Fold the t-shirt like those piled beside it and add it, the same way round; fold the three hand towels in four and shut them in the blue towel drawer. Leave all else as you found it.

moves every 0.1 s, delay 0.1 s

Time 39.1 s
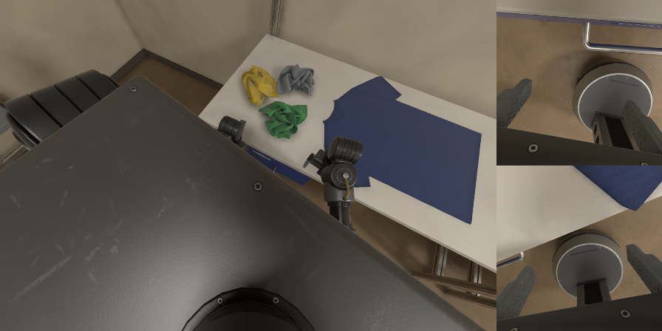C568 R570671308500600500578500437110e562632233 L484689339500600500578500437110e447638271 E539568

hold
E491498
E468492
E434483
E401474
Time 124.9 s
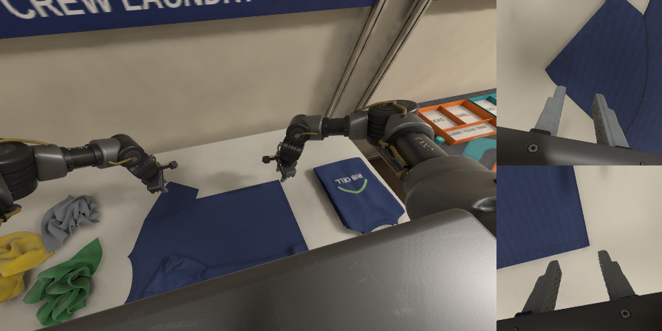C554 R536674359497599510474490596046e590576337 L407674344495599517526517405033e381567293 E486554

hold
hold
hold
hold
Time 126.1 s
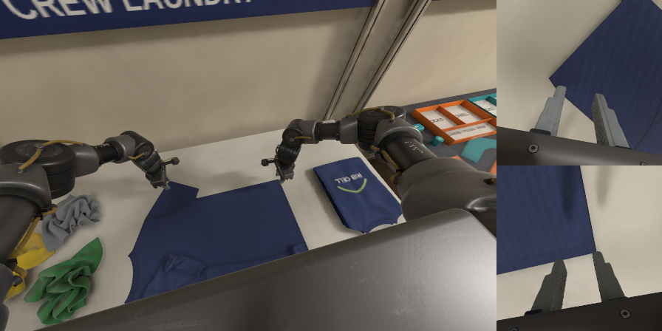C554 R536682360498600503473496596033e586580337 L405683353499600506527506404033e393574299 E486554

R499513499 L496513513496500499500
R500507500499500500500 L497506509498500500500
R499502499500500500497
hold
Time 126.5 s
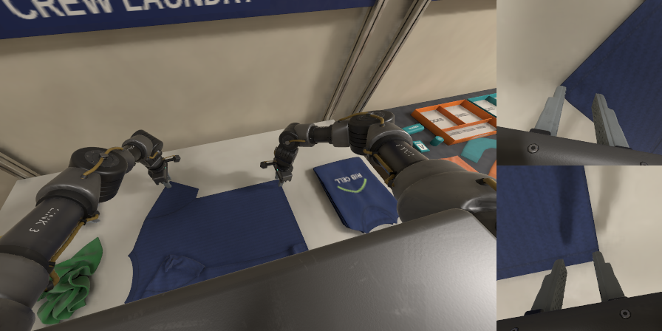C554 R536687360500600500473500596033e582584337 L403687357500600500526500404033e413585303 E486554

R500499499
hold
hold
hold
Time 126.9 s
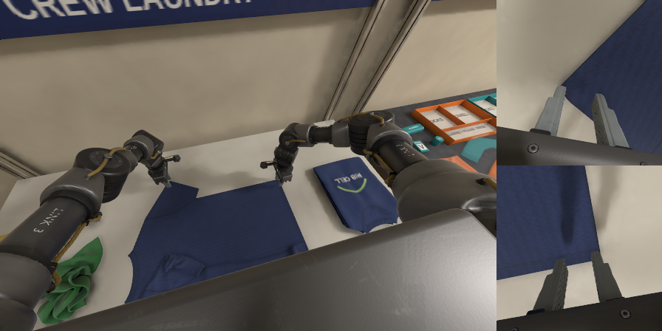C554 R536687360500600501473500596030e582584337 L403687357500600500526500404033e414585303 E486554

R500502501 L501502499
R500505501 L501504499
R500508501 L500508498
R500509502 L500509499
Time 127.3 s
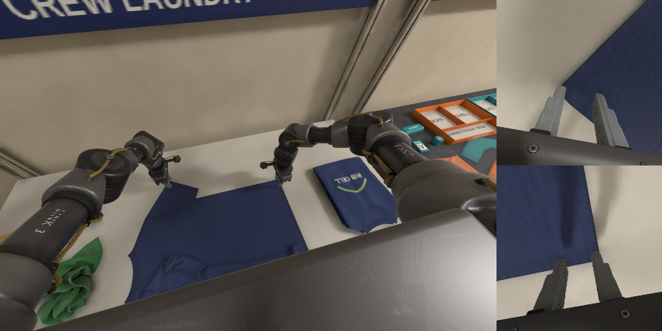C554 R536688360500600500473500596030e581584337 L403688357500600500526500404033e415586303 E486554

R500510503 L500511498
R500510503 L501511499
R501509502 L500509499
R500506501 L501506499
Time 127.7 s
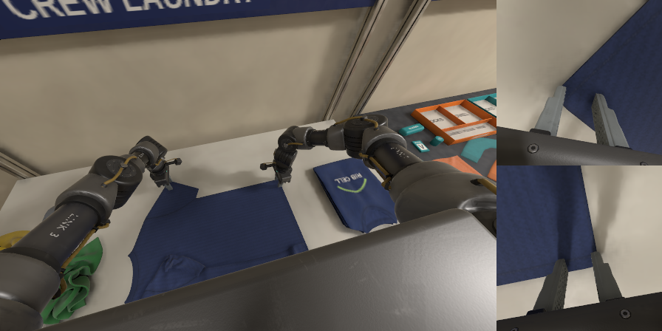C554 R536692361500600500473500596030e579586336 L403692356500600500527500404033e419591302 E486554

hold
R500502500
hold
hold
R500502499500500500494 L500501499500500500492
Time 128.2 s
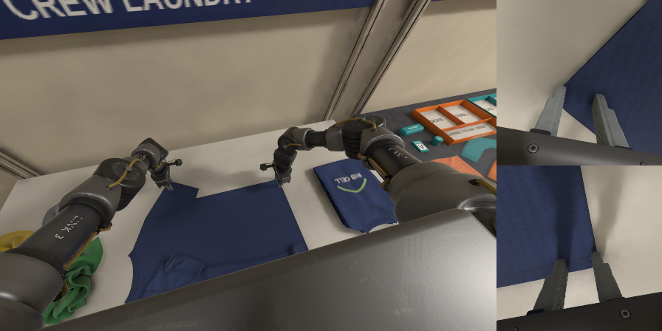C554 R536693362500600500473500596030e578587336 L404693357500600500527500404033e420592302 E486554

R500502498500500500490 L500501498500500500490
R501502498 L501501497
R501502498500500500494 L501501497500500500490
R501502497 L501501497500500500490
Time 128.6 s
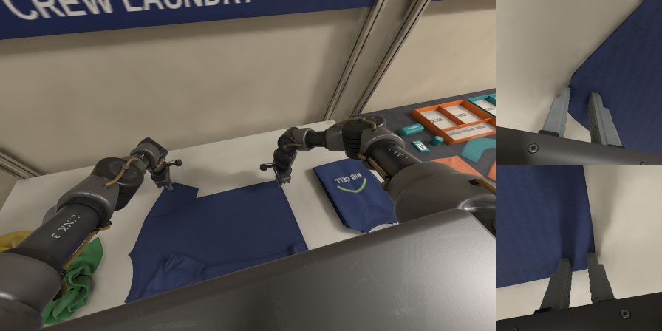C554 R536693361500600500473500596020e579587336 L404693356500600501527501404023e419592302 E486554

R501502497500500500495 L500502496500500500496
R501502496 L500502496
R501502497500500500496 L501501496499500500497
R501502497 L501502496
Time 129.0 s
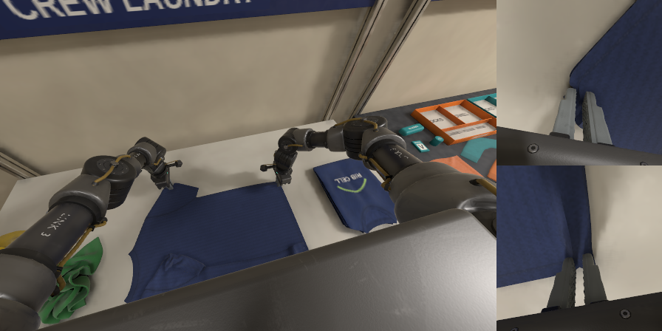C554 R536693360500600500473500596010e579587336 L404693355500600501526501404010e415590302 E486554

R501502497500500500495 L501502497
R501502496 L500501497
R501502497 L501501496
R501502498
